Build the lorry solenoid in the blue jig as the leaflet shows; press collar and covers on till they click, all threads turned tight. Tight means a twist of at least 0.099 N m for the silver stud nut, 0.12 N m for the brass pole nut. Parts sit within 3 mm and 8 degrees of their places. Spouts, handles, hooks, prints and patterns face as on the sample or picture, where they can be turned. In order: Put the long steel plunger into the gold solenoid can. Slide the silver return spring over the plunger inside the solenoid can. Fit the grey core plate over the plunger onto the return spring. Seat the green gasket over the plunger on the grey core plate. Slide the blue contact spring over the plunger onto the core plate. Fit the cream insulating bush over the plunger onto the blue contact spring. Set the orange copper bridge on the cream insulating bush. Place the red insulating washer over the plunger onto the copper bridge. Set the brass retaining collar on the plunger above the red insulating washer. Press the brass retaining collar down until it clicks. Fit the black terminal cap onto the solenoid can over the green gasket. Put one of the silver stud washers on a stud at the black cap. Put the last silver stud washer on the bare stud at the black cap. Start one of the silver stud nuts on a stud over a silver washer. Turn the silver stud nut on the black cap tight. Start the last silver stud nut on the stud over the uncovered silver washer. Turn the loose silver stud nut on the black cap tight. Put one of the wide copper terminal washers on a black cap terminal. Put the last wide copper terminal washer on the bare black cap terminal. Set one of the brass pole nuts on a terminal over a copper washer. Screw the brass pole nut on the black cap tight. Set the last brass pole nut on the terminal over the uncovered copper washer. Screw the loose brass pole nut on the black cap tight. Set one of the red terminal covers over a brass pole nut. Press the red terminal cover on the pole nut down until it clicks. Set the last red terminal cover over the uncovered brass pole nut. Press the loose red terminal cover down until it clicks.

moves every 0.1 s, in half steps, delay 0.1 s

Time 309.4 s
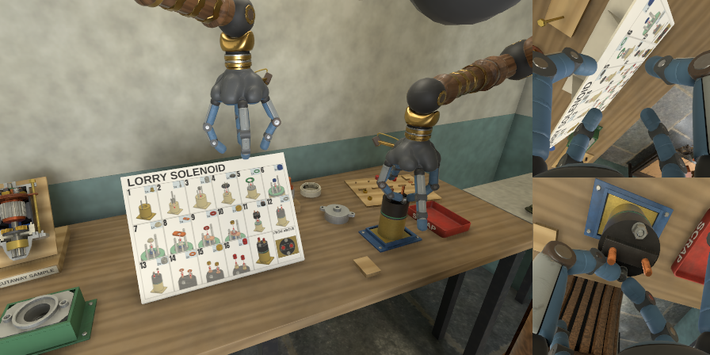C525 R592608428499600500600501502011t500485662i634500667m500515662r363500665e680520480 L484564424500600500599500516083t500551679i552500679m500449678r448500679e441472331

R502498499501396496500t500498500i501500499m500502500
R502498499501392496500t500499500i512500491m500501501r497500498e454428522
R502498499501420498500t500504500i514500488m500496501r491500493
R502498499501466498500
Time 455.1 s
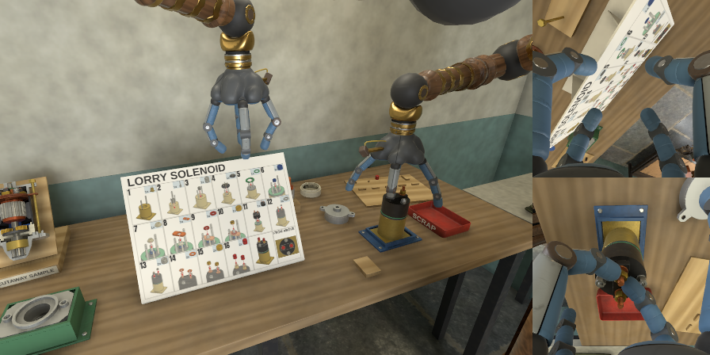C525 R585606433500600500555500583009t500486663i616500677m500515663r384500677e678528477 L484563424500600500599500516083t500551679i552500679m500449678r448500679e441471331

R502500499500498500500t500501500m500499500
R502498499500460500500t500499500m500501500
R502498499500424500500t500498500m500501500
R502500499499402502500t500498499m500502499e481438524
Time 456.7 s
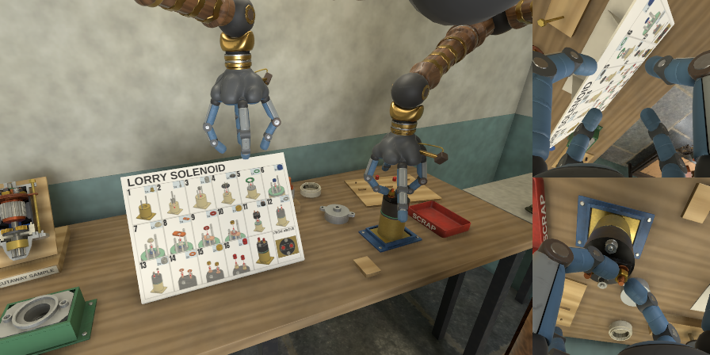C525 R585605433500600500403500523014t500483663i646500658m500517663r354500658e664494486 L484564424500600500599500516083t500551679i552500679m500449678r448500679e441471331

R502500499500572500500t500501499m499498499e520542495
R502500499502590499500t500503497i499500501m499494495r504500504
R501500498500598500500t500507494i495500504m499490491r507500506
R502500499500600500500i491500507m499489491r508500506e529562487
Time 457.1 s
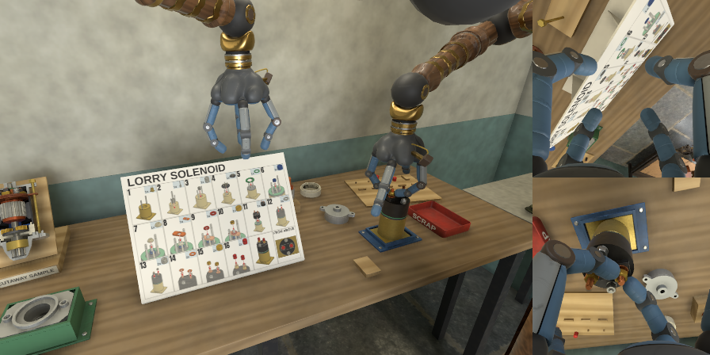C525 R585605432500600500432500573012t500484662i644500660m500516663r355500659e669504485 L484563424500600500599500516083t500551679i552500679m500449678r448500679e441471331

R502500499500600500500t500507495i491500507r508500506
R502500499502602501500i492500506m500490493r508500506
R502498499502604501500i492500505m501490493r508500505e523564479
R502498499500604500500i492500505r508500505
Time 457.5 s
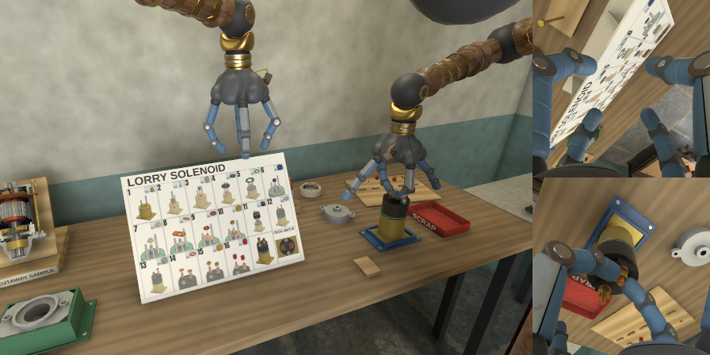C525 R585606433500600500502500600010t500485662i634500668m500515662r365500667e675518481 L484563424500600500599500516083t500551679i552500679m500449678r448500679e441471331

R502498501500598500500i492500505r508500505
R502498501502574501500i492500505r508500505e514548481
R502500499502544501500t500504497i496500502m500493495r504500502
R502500499500504500500t500501499i502500498m500499499r498500498
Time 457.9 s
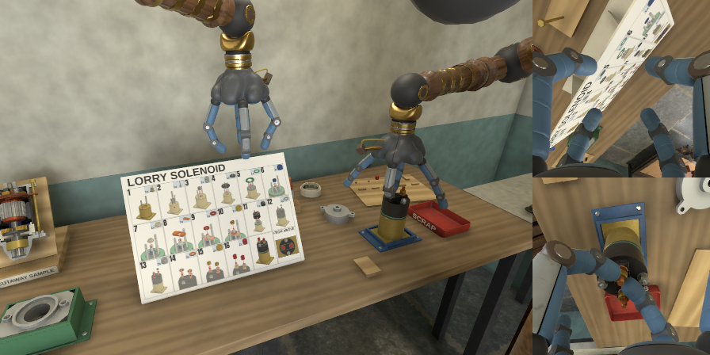C525 R585605433500600500561500579010t500485662i624500674m500515662r375500673e679528477 L484564424500600500599500516083t500551679i552500679m500449678r448500679e441471331

R502498499500466500500t500499500i506500497m500501500r495500497
R502498499500430500500t500499500i505500497m500502500r495500497
R502500499500404500500t500498500m501502500e479442523
R502500499500396500500m501502500
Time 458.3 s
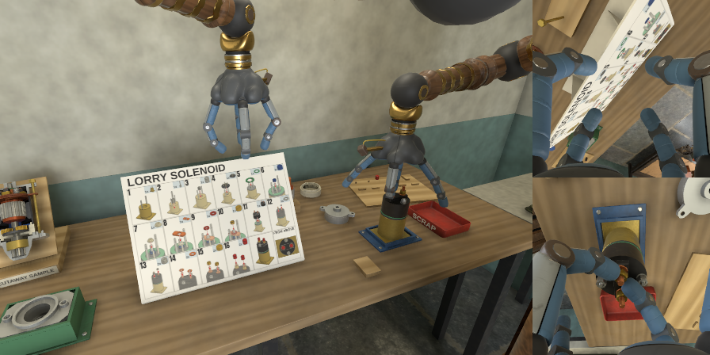C525 R584605433500600500531500595013t500484662i628500671m499516662r371500670e675519481 L484564424500600500599500516083t500551679i552500679m500449678r448500679e441471331

R503498497500396500500t500498499
R502498499499398502500m500501500e479444515
R503498497498398499500
R504498499498400499500t500499501i508500495r492500495
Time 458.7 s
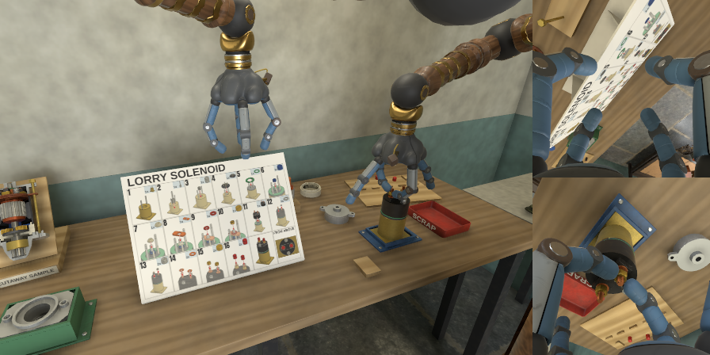C525 R584606432500600500455500589017t500482661i628500671m500518662r371500670e669506484 L484564424500600500599500516083t500551679i552500679m500449678r448500679e441471331

R504498499500402500500i513500491r489500493e476444510
R502498499500406500500i514500490m500501500r488500492
R502500499500416500500i511500491m500501501r489500491
R502500499500444500500t500504501m500496501
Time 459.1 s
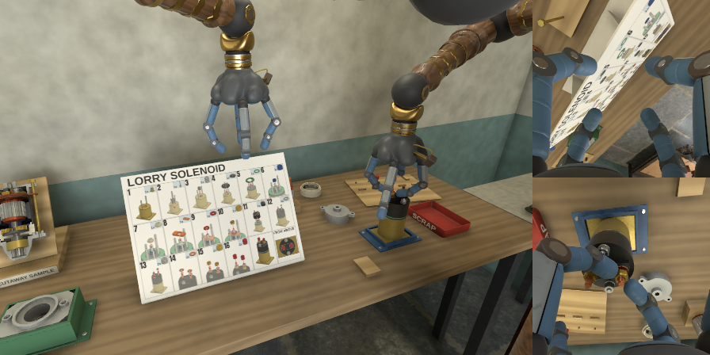C525 R585605432500600501407500536018t500481662i642500662m500519662r359500662e664494486 L484563424500600500599500516083t500551679i552500679m500449678r448500679e441471331

R502500499498482499500r497500497
R502498499498518499500t500505500m500495500e513518499
R502498499500544500500t500500499m500498500
R502500499502568501500t500503497i502500498m500495496r498500498
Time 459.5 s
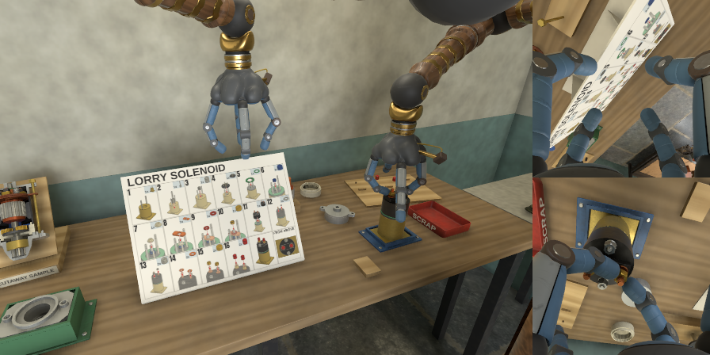C525 R585605432501600500405501530013t500484664i643500661m500516664r357500661e665496486 L484563424500600500599500516083t500551679i552500679m500449678r448500679e441471331

R502500499502586501500t500506495i499500501m500491493r501500501
R501500498500596500500t500508494i494500504m499488490r505500504e529558492
R501498498499600502500i492500506r508500506
R502498499501602502500t500507495i492500506m500489492r509500506
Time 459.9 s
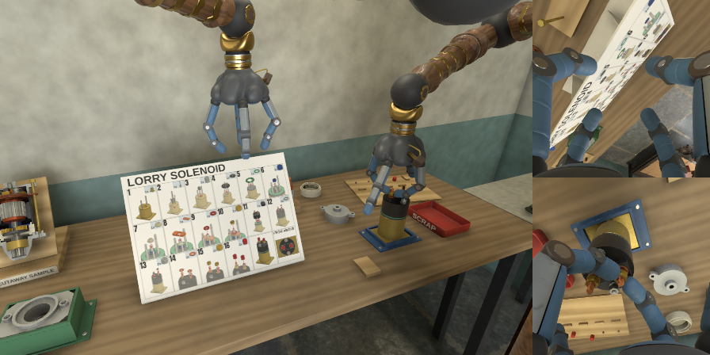C525 R584606432501600500443501582010t500485662i638500664m499515662r361500664e670507484 L484564424500600500599500516083t500551679i552500679m500449678r448500679e441471331

R502498499502602501500i492500505r508500506e523560484
R502498499500604500500i492500505r508500505
R502498499500604500500i492500505r508500505
R502498501500600500500i492500505r504500502e519562476
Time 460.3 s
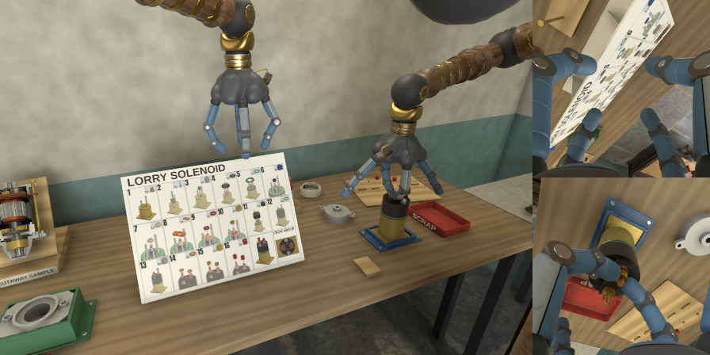C525 R585606433500600500518500598010t500485662i629500671m500515662r371500671e676520480 L484563424500600500599500516083t500551679i552500679m500449678r448500679e441471331

R502498499500580500500i492500504r505500502
R502498499502552501500t500505496i496500502m500492494r503500502
R502498499502510501500t500502499i502500499m500497498r500500501
R501498498500474500500t500499500i506500497m500501500r497500499
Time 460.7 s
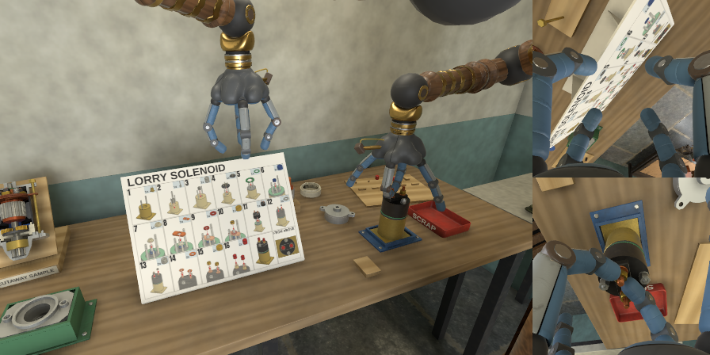C525 R585606433500600500564500577010t500485662i621500675m499515662r376500674e678528477 L484563424500600500599500516083t500551679i552500679m500449678r448500679e441471331

R501498498500436500500t500499500m500501500r498500499e485462516
R502498499500408500500t500498500m501502500
R502498499500396500500t500497499m501502499r501500500e477438522
R503498497500394500500r501500500
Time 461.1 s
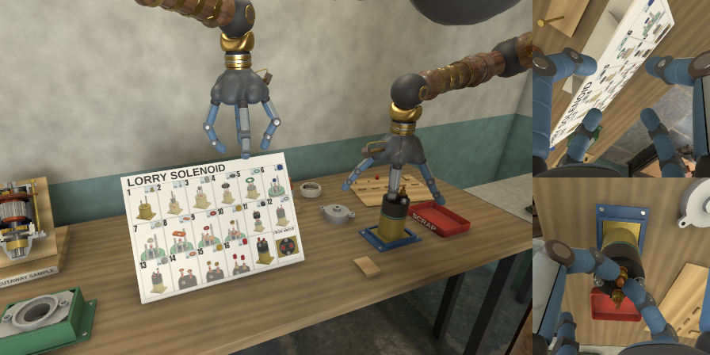C525 R584605433500600500516500599015t500483663i626500672m499517663r377500675e674517482 L484564424500600500599500516083t500551679i552500679m500449678r448500679e441471331

R505500497500398500500r501500500
R504498499500400500500t500499500i506500496m500501500r490500493e477442514
R502498499498400499500t500499501i512500491r477500485
R502498499498400499500i514500490m500501501r479500487
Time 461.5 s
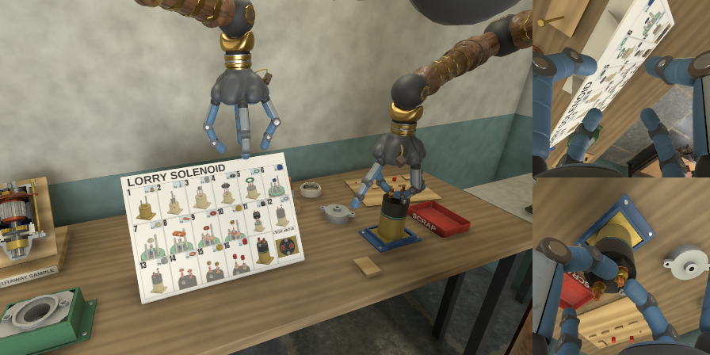C525 R585606432500600501442500581018t500481662i629500671m500519662r381500677e668503485 L484564424500600500599500516083t500551679i552500679m500449678r448500679e441471331

R502498499500404500500i513500490r479500485e475450507
R504498499500414500500i509500493
R504498499500436500500
R504500499500468500500i503500497r495500496
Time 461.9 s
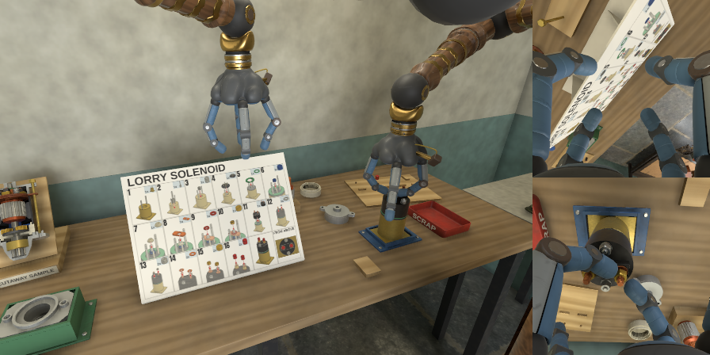C525 R585605433500600501403500526019t500480662i643500660m500519663r358500661e663493486 L484564424500600500599500516083t500551679i552500679m500449678r448500679e441471331

hold
R502498499
Rr498500498
hold
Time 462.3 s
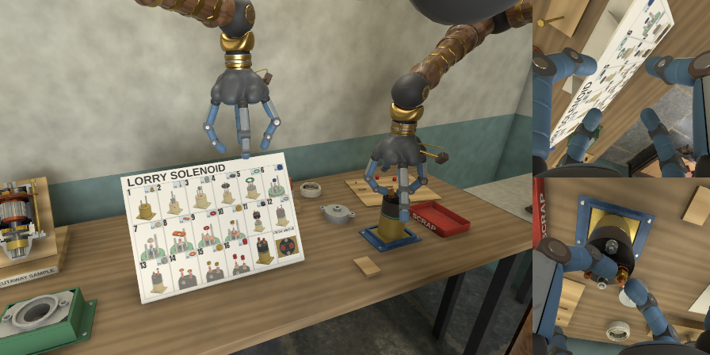C525 R585605432500600500402500518019t500480662i645500657m500519663r356500660e663493486 L484563424500600500599500516083t500551679i552500679m500449678r448500679e441471331

Rt500502500m500498500r498500498
R502500499500504500500t500504500m500495500
R502500499500510500500t500504500
R502500499499528502500t500504501m500495500
R502500499499550502500t500501500m500498499
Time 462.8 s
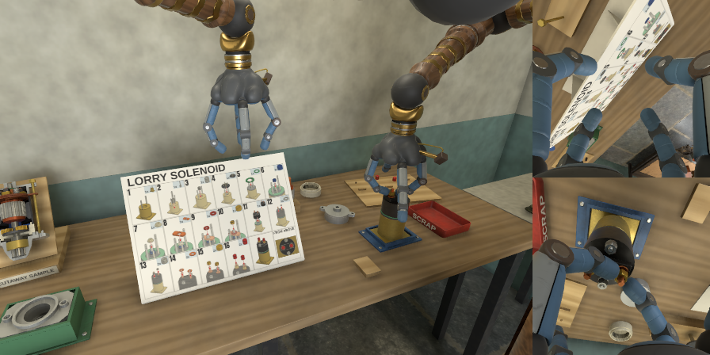C525 R585606432500600500403500524013t500484663i645500657m500516664r357500660e664494486 L484564424500600500599500516083t500551679i552500679m500449678r448500679e441471331

R502500499500574500500t500503497i498500502m500494495r499500499e524544497
R502500499500592500500t500506495i495500504m500490492r503500503
R501500498500598500500t500507494i492500506m500488491r507500506e526558491
R502500499500598500500t500507495i492500506m500488492r509500507
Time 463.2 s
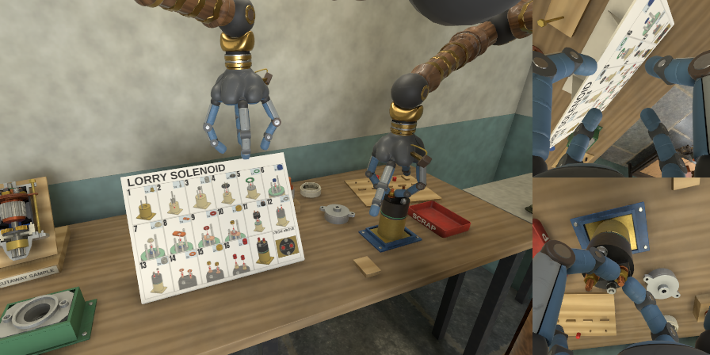C525 R585606432500600500433500574011t500485662i643500660m500515662r359500662e669505485 L484564424500600500599500516083t500551679i552500679m500449678r448500679e441471331

R502498499500600500500i492500506r509500507e525562484
R502498499502604501500i492500505r507500505
R501500498502604501500i492500505r505500503
R502500499500604500500i492500505e521564477
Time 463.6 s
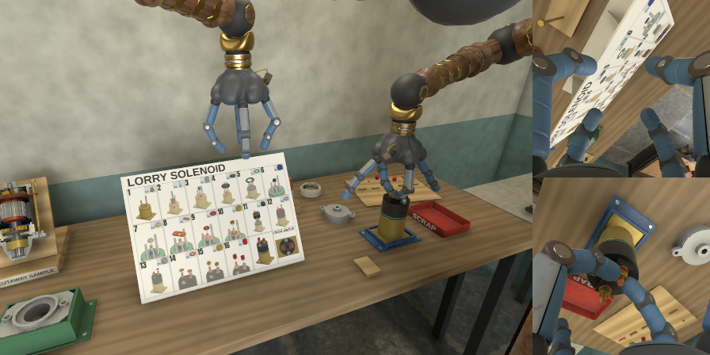C525 R585606433500600500504500600010t500485662i633500667m500515663r369500669e675518481 L484563424500600500599500516083t500551679i552500679m500449678r448500679e441471331

R502498499500596500500i494500504r503500502
R502498499502572501500i494500504r506500503
R501498498502540501500t500504497i498500501m500493495r504500502e505528489
R501498498500500500500t500501499i502500498m500499499r499500499
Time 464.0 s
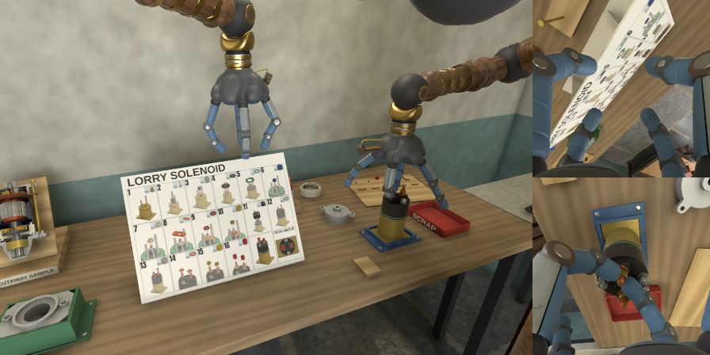C525 R585606433500600500562500578010t500485662i625500672m499514663r374500673e678528477 L484563424500600500599500516083t500551679i552500679m500449678r448500679e441471331

R501498498500462500500t500499500i504500497m500501500
R502500499500426500500t500498500m500501500r496500498
R502500499500402500500t500497500i502500499m501502499e479440523
R502498499500394500500t500497500m501502499
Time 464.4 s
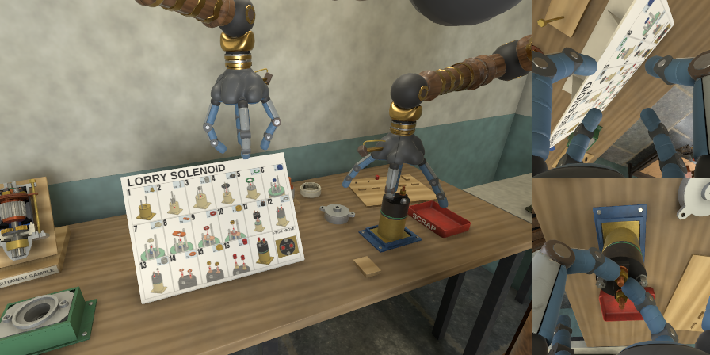C525 R585606433500600500530500596014t500483662i628500669m499517663r371500671e675519481 L484563424500600500599500516083t500551679i552500679m500449678r448500679e441471331

R503498497500396500500
R502498499499398502500e479442515
R503498497498400499500i507500496m500501500r493500495
R504498499498400499500i508500495r489500492
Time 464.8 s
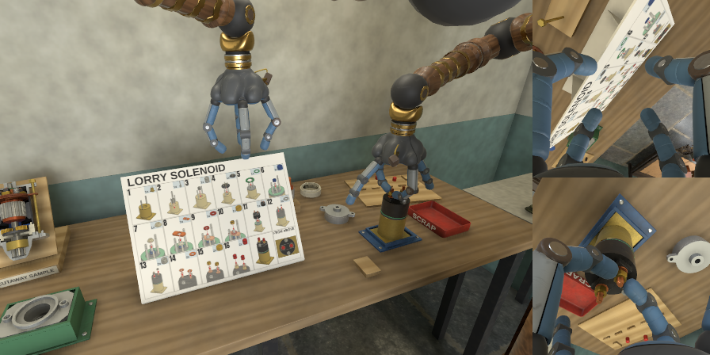C525 R584606432500600500453500588018t500481662i629500669m500518662r371500671e669505485 L484564424500600500599500516083t500551679i552500679m500449678r448500679e441471331

R504498499500400500500t500500501i509500494r488500491e477450508
R502500499500408500500i508500494r490500492
R502500499500418500500i510500493m500500501r493500493
R502498499500448500500t500505500m500496500
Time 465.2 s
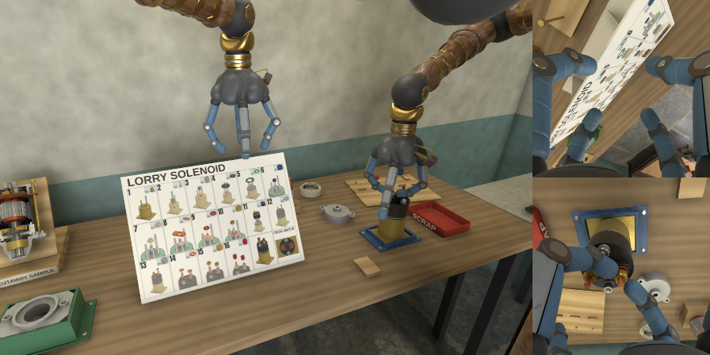C525 R585606432500600500406500535018t500481663i640500662m500519662r358500661e663494486 L484563424500600500599500516083t500551679i552500679m500449678r448500679e441471331

R502498499500486500500r497500497
R502500499498520499500t500505500m500495500
R502500499499546502500t500499499m500498500
R502500499499570502500t500503497i499500501m500496497r502500502e524544495
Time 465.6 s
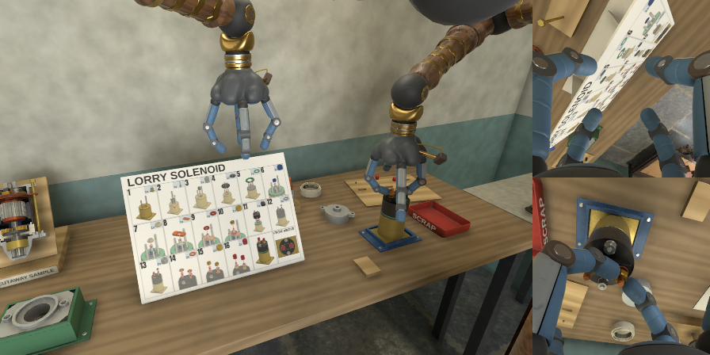C525 R585606432500600500405500531012t500484664i646500657m500516663r354500657e664495486 L484563424500600500599500516083t500551679i552500679m500449678r448500679e441471331

R502500499500590500500t500506495i495500504m500492493r505500505
R501500498500598500500t500509494i491500507m500489491r508500506
R501498498500600500500i492500507r508500506e526558489
R502498499500600500500i492500506r508500506
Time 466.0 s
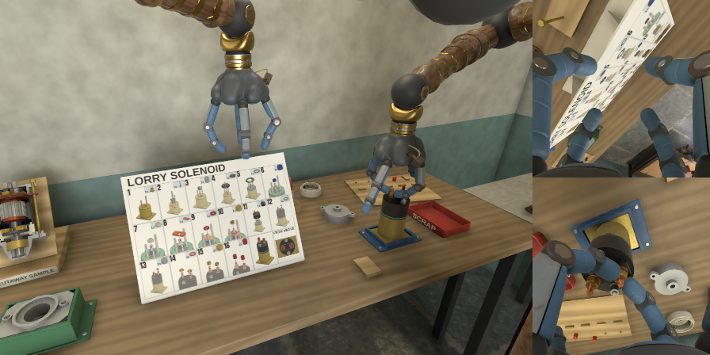C525 R585606432500600500445500583010t500485662i640500663m500515662r360500662e670507484 L484563424500600500599500516083t500551679i552500679m500449678r448500679e441471331

R502498501502602501500i492500506r508500506e525562484
R502498501502604501500i492500506r508500505
R502498501500604500500i492500505r508500505
R502500501500598500500i493500504r508500505e519560476
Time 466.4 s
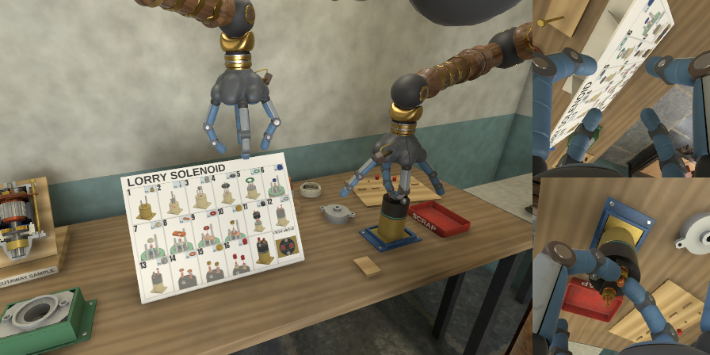C525 R584606433500600500520500598010t500486662i632500669m500515662r369500669e676520480 L484563424500600500599500516083t500551679i552500679m500449678r448500679e441471331

R502500499500578500500i497500502r508500505
R502498499500548500500t500505497i499500501m501493495r505500503
R502498499502508501500t500501499i501500499m500498499r498500499
R502498499502470501500t500499500i501500499m500501500r494500496e491482508
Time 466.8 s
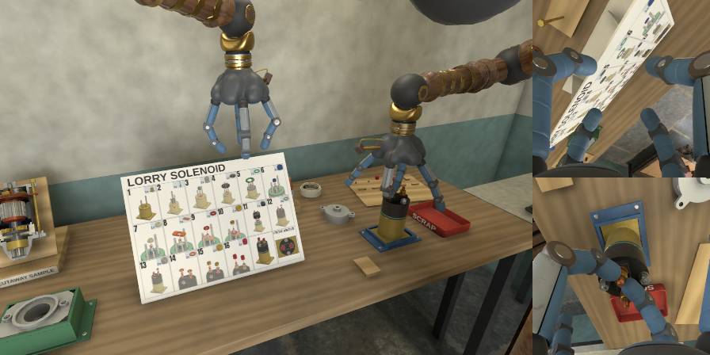C525 R584606433500600499564500577010t500485662i627500672m499515662r377500674e678527478 L484563424500600500599500516083t500551679i552500679m500449678r448500679e441471331

R502500499500432500500t500499500
R503500497500406500500t500498500m501502500r497500498e479446521
R502498499500396500500t500497500m501502500
R503498497500396500500t500498499
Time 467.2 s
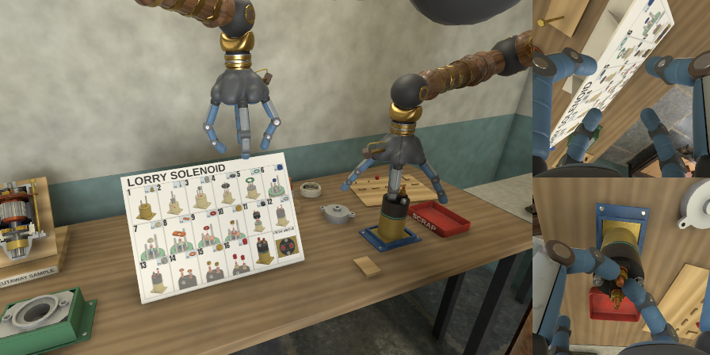C525 R584606433500600500514500599015t500483663i628500671m499517662r371500670e674516482 L484564424500600500599500516083t500551679i552500679m500449678r448500679e441471331

R502498499500398500500m500502499e477442516
R503500497498398499500i502500499m500501500r499500499
R502498499498400499500t500499500i509500494r491500494
R502498499500400500500i513500491r488500492
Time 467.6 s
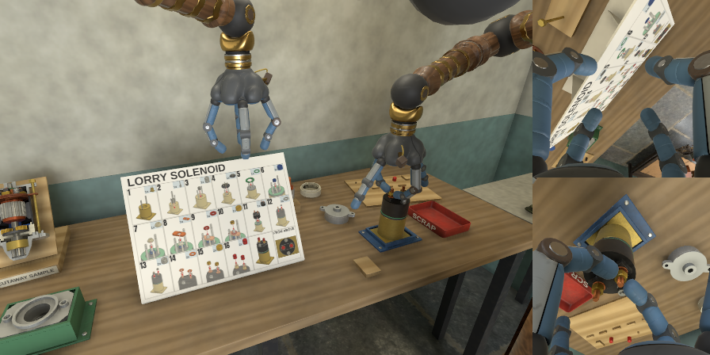C525 R585606432500600500440500580018t500482662i629500670m499519662r371500670e668503485 L484563424500600500599500516083t500551679i552500679m500449678r448500679e441471331

R502498499500406500500t500499501i512500491r489500492e477450508
R502498499498416499500i509500492m501500501r491500493
R504498499498440499500t500504501i506500494m501496501r493500494
R504500499500478500500t500505500
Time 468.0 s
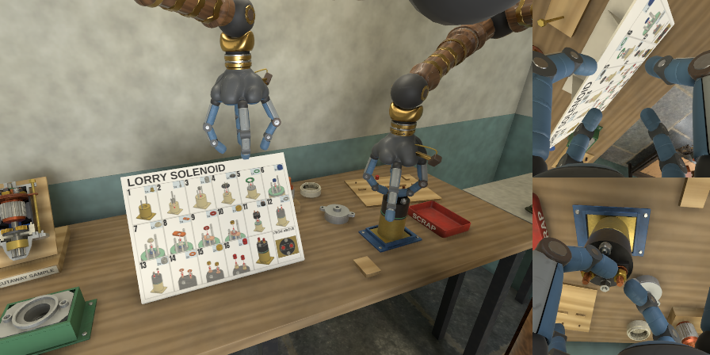C525 R585606432501600500403501525019t500480663i642500661m500519663r357500660e663493486 L484564424500600500599500516083t500551679i552500679m500449678r448500679e441471331

R502500499499514502500t500505500m500495500r498500498
R502500499500542500500t500500499i502500499m500494500
R502500499500566500500t500503498i499500501m499496497r501500501e520542495
R501500498500586500500t500506495i495500505m499492493r506500505
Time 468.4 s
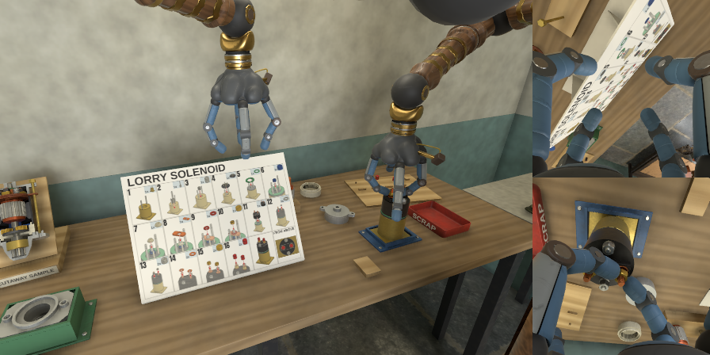C525 R585606432500600500408500540012t500483663i647500657m501515664r354500657e665497486 L484563424500600500599500516083t500551679i552500679m500449678r448500679e441471331

R502500499500596500500t500509494i493500506m499489490r508500506
R502500499502598501500i492500506m500489491r508500506e526556491
R502498499502600501500i492500506r508500506
R501498498500602500500i492500506m500489492r508500506e525562484
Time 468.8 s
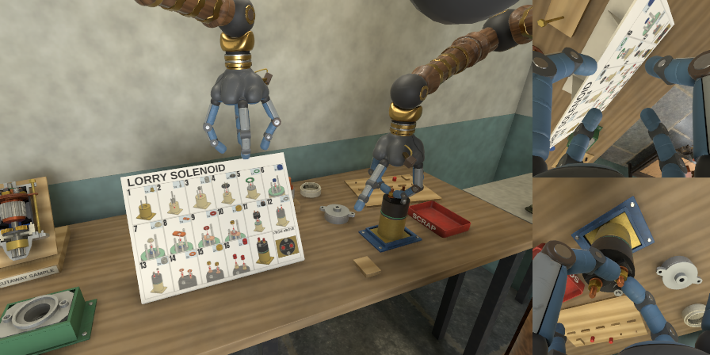C525 R585606432500600500458500591010t500485662i638500664m500515662r362500664e671509484 L484564424500600500599500516083t500551679i552500679m500449678r448500679e441471331

R500498500500604500500i492500505r508500505
R502498501502604501500i492500505r508500505e525566478
R502498499502602501500i492500505m501489492r508500505
R502498499502582501500i492500505r508500505
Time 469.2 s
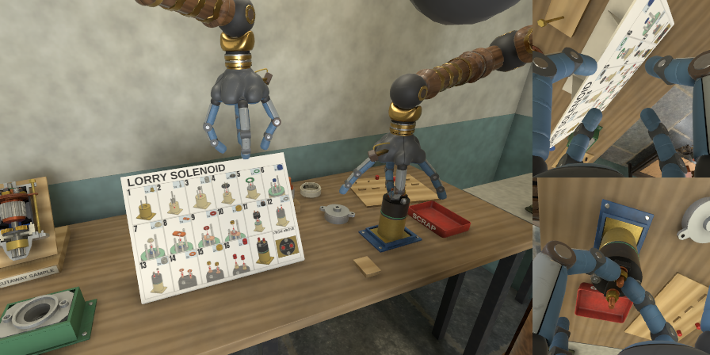C525 R584606433500600500535500594010t500485662i629500670m499515662r371500670e677524479 L484563424500600500599500516083t500551679i552500679m500449678r448500679e441471331

R502498499500554500500t500506496i494500503m501491494r505500503
R501498498500516500500t500502499i500500499m500496498r499500499
R501498498500478500500t500499500i505500497m499500500r495500497
R502498499502438501500m500501500e487464515
